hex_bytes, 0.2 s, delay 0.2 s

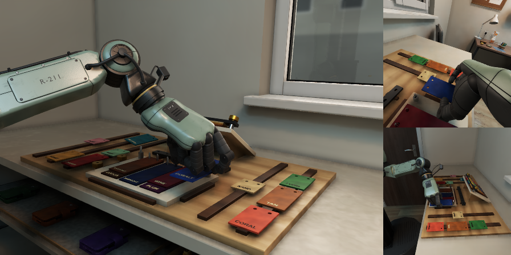R 26 207 601, 23 93 30, 80 -1 -60, 29, tips 22 23 130, 22 89 130, 8 53 78, -13 50 70. Camera 277, 0 20 98, 100 -3 0

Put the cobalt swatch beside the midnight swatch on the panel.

8575F081D800800800E20800800800800800800800800800800800800
